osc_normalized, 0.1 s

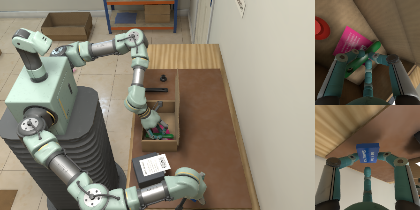R 648 -338 95, 25 34 -91, -43 88 21, 42, tips 0 -30 147, 29 17 147, -20 12 144. L 511 -41 50, 47 -6 -88, 87 -13 47, 13, tips 0 11 144, 16 -6 145, -15 -5 146. Base. Camera 516 -794 1077, -2 67 -74, 100 1 -2

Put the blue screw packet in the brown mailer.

[0.000, 0.000, 0.000, 0.000, 0.000, 0.000, 0.62, 0.000, 0.000, 0.000, 0.000, 0.000, 0.000, 0.000, 0.000, 0.000, 0.003, 0.003, -0.003, 0.000, 0.000, 0.000, 1.00, 0.000, 0.000, 0.000, 0.000, 0.000, 0.000, 0.000, 0.000, 0.000, 0.000, 0.000, 0.000]
